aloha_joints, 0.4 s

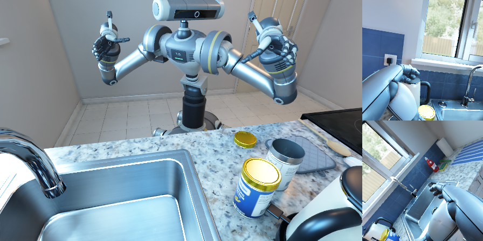R joints 67 36 -8 138 -114 74 -70, 551 -74 1202, 8 99 -12, 98 -10 -17, 81, tips 13 -31 89, 18 110 89, 3 110 91, -11 111 88, -26 105 71. L joints 18 65 58 138 53 -85 87, 510 433 1227, 82 -23 -52, -45 -83 -34, 81, tips 13 21 97, 18 -99 98, 3 -100 99, -11 -100 96, -23 -97 79. Torso joints 170. Camera 1014 513 1343, -71 -44 -55, -54 84 2
[0.317, 1.135, 1.019, 2.410, 0.917, -1.479, 1.513, 1.00, 0.013, 0.021, 0.097, 0.018, -0.099, 0.098, 0.003, -0.100, 0.099, -0.011, -0.100, 0.096, -0.023, -0.097, 0.079, 1.165, 0.629, -0.141, 2.409, -1.983, 1.290, -1.227, 1.00, 0.013, -0.031, 0.089, 0.018, 0.110, 0.089, 0.003, 0.110, 0.091, -0.011, 0.111, 0.088, -0.026, 0.105, 0.071, 0.170]

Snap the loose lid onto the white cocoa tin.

[0.225, 1.087, 0.969, 2.391, 0.862, -1.347, 1.211, 1.00, 0.013, 0.013, 0.101, 0.018, -0.093, 0.101, 0.003, -0.097, 0.100, -0.011, -0.099, 0.097, -0.024, -0.096, 0.079, 1.165, 0.629, -0.141, 2.409, -1.983, 1.290, -1.227, 1.00, 0.012, -0.031, 0.089, 0.018, 0.110, 0.089, 0.003, 0.110, 0.091, -0.011, 0.111, 0.088, -0.025, 0.105, 0.069, 0.170]
